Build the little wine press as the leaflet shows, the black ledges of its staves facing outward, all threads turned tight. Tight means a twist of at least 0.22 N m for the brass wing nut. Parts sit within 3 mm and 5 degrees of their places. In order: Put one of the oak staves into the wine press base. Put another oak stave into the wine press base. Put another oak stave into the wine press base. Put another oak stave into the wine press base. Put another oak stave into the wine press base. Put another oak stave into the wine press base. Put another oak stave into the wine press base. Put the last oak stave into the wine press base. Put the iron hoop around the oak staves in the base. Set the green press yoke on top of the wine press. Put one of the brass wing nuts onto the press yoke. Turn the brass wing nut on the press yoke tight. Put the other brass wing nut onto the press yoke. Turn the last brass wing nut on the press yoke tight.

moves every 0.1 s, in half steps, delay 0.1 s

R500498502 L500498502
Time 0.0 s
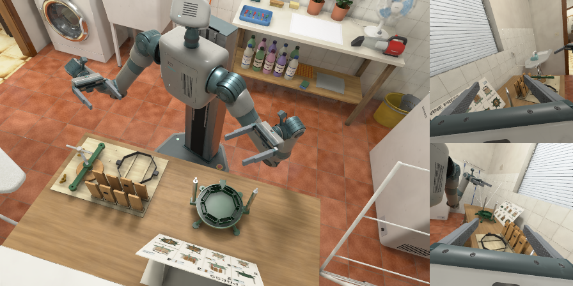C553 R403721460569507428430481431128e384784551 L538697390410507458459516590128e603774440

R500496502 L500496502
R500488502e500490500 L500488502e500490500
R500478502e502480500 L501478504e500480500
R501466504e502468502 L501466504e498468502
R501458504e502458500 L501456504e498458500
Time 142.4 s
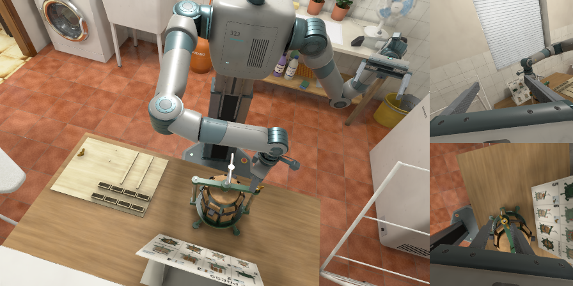C553 R562722369501600500441500419052e477652388 L649637417446507416418516555128e679714495

R549500543501460502500
R566498509501460502500
R562498479500458500500
R533498451502458499500
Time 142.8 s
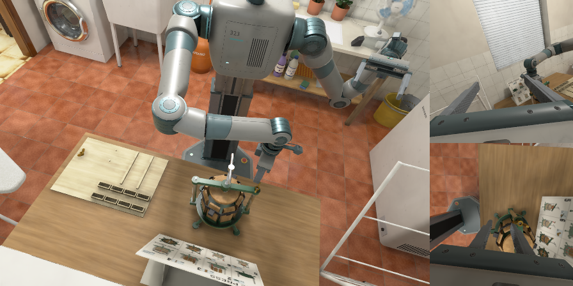C553 R567722379500600500466499406052e483651388 L650637417446507416418516555128e679714495

R499498434502458499500
R456498440499460498500
R429498461499460498500
R415498493497460500500
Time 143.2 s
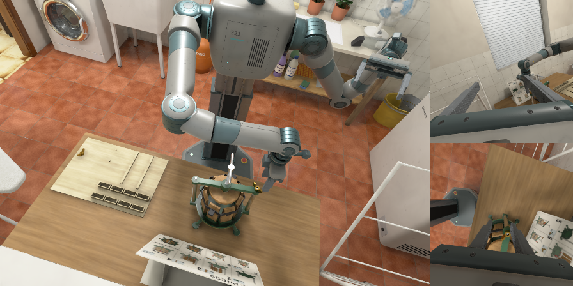C553 R570722369500600501492501400052e487650387 L650637417446507416418516555128e679714495

R421496518497462500500
R446484525498472501500
R473474517
R493476508
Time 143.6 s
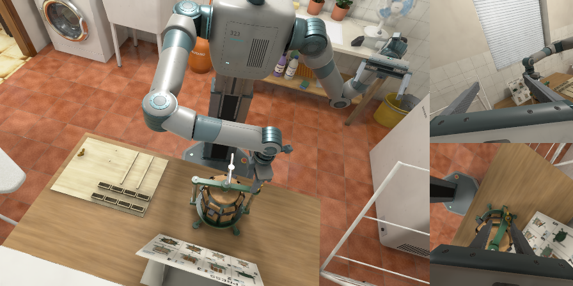C553 R557722369500600499515499401052e473648388 L649637417446507416418516555128e679714495

hold
hold
hold
hold
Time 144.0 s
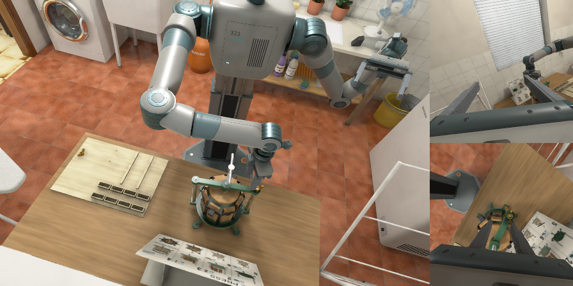C553 R556719370500600500517500401052e473647388 L650637417446507416418516555128e679714495

hold
hold
R528498484
R552498469
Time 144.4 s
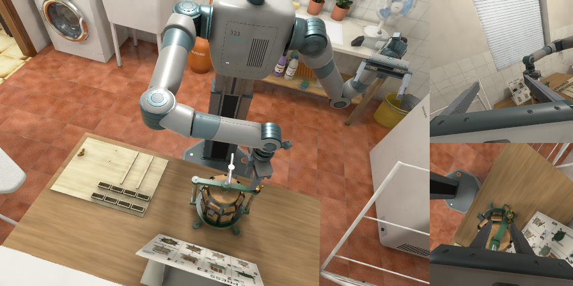C553 R556719370500600500517500401052e473647388 L649637417446507416418516555128e679714495

R549498472
hold
R503496498499500498500
R497496502
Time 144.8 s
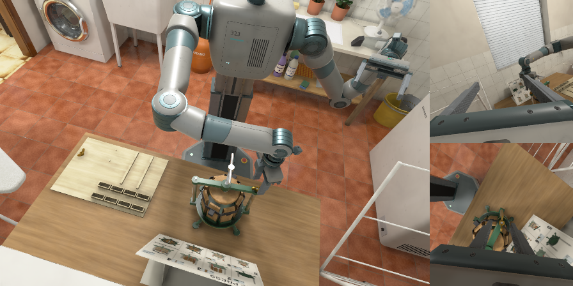C553 R564719365499600500517500401052e481647387 L650638417446507416418516555128e679714495

hold
R498500501500500500482
R501512502500496500500
R500524503500494500500
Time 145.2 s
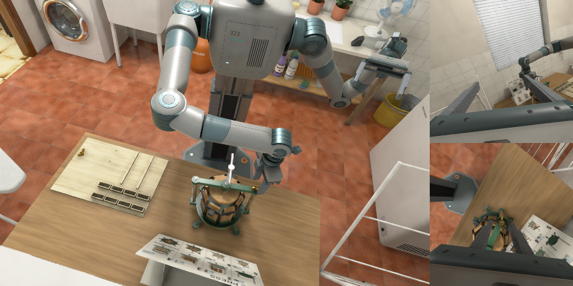C553 R563719365500600500517500401035e481647387 L649637417446507416418516555128e679714495

R498532504499490498500
R497530502499490498500
R497520502
hold
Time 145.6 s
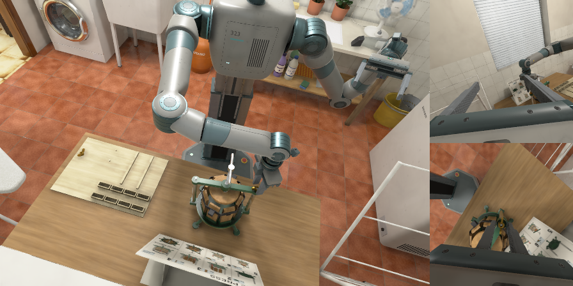C553 R564724365500600500522500402034e481650388 L650637417446507416418516555128e679714495

hold
hold
R498498504500500500466
hold
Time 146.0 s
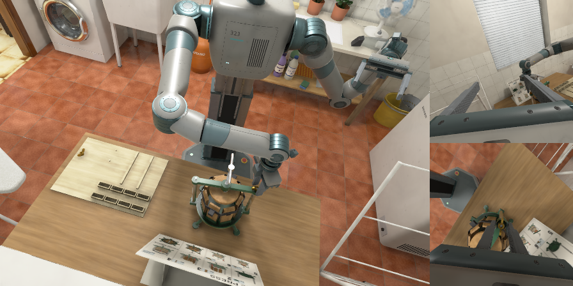C553 R564725365500600500523500403034e481650388 L650637417446507416418516555128e679714495

R497498502
hold
R497498502500520500500
R497498502500556500500
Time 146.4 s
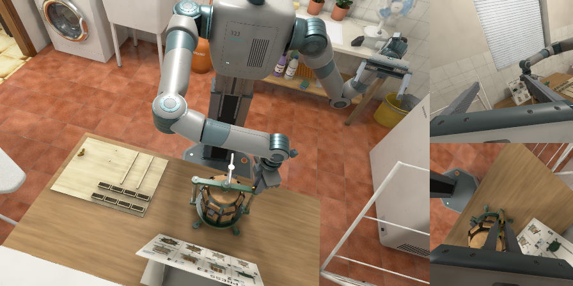C553 R564725365500600500523500403017e481650388 L650637417446507416418516555128e679714495

R497498502500588500500
R497498502500602500500
R497498502502606499500
R497498502502608499500
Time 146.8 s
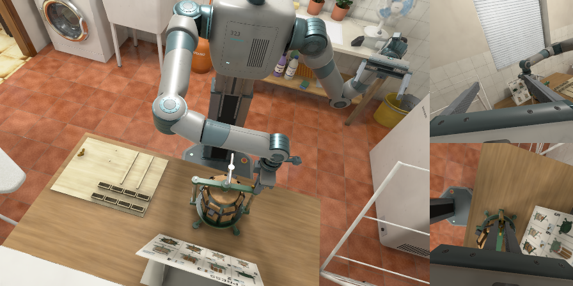C553 R564725365500600500479500402017e481652388 L650637417446507416418516555128e679714495

R497498502502608499500
R497498502500608500500
R497498502500608500500
R497498502500608500500
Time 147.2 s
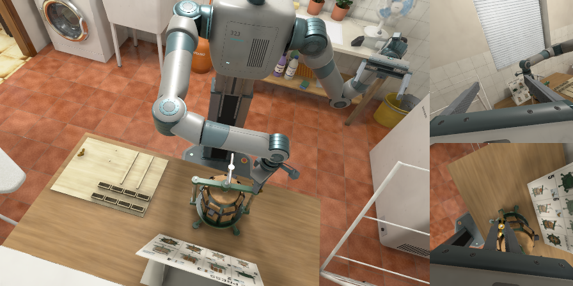C553 R564725365500600500429500430017e481654388 L650637417446507416418516555128e679714495

R497498502500588500500
R497498502500554500500
hold
hold
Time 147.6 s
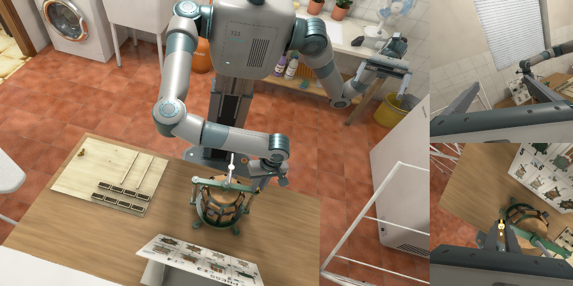C553 R564725365500600500402500483017e481656389 L650637417446507416418516555128e679714495

hold
hold
R498498501500526500500
R498498501500552500500
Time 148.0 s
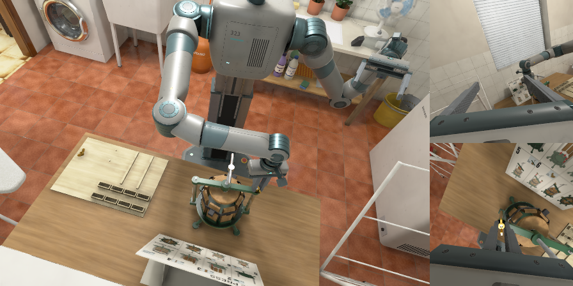C553 R564725365500600500401500488017e481657389 L650637417446507416418516555128e679714495

R498498501500572500500
R497498502500572500500
R497498502500552500500
R497498502499528498528
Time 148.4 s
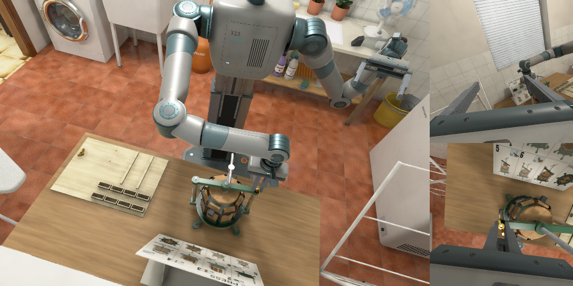C553 R564725365500600500403500524016e482658389 L650637417446507416418516555128e679714495

hold
hold
hold
R500496503500500500500
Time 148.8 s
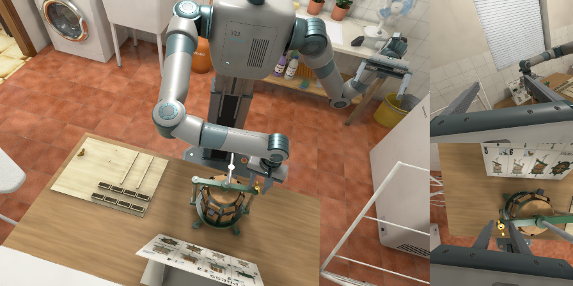C553 R563725365500600500407501536044e481659389 L649637417446507416418516555128e679714495

R500476503
R498452504
R498424511
R495408521
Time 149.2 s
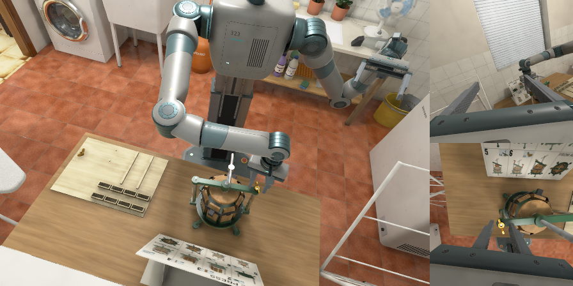C553 R564722365500600499407501536044e481657389 L650637417446507416418516555128e679714495

R485394533
R470386544e472426493
R451392551e450414497
R431402555
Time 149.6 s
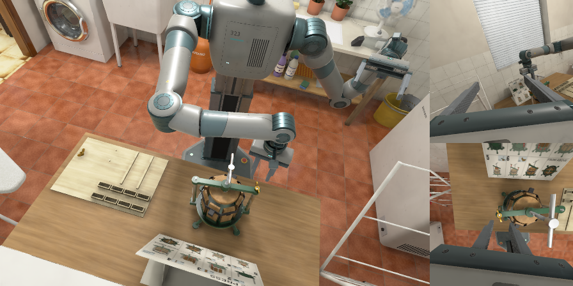C553 R562704370501600499407501536044e478647387 L650637417446507416418516555128e679714495

R411422558e414430511
R397436559503498500490e401430521
R385454557
R380468556
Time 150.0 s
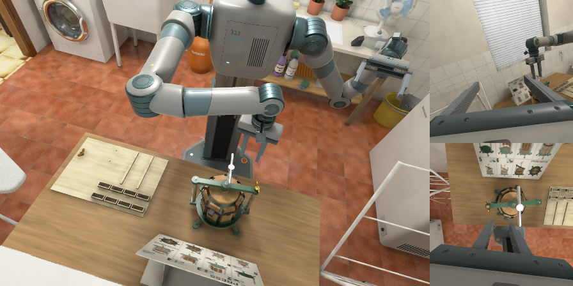C553 R548689379501600499407501536043e463633389 L650637417446507416418516555128e678714495

R377480553
R373490551
R372500549
R372506549
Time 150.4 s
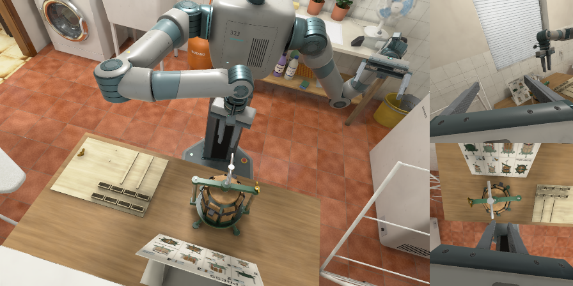C553 R527684388501600499406501535034e442629397 L650637417446507416418516555128e679714495

R373514546
R374518545
R375522542e390512593
R375524542
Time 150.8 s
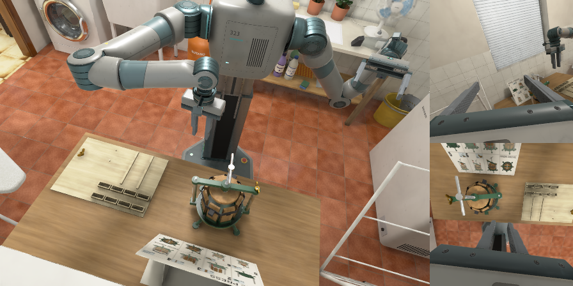C553 R504686396501600500406501535034e421632410 L649637417446507416418516555128e679714495

R375528542
R376532541
R377536538
R378538537
